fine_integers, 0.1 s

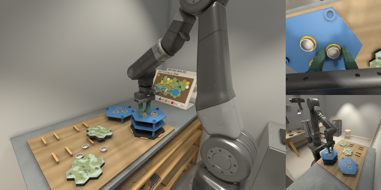R 475 -55 131, -1 0 -100, 1 100 0, 40. Base. Camera -3 402 458, 70 -64 -32, -66 -75 5
47488,-5486,13069,-151,-31303,-7,3978,0,0,0

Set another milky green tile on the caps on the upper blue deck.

47559,-5407,13997,-151,-31369,-67,7978,-2,15,0
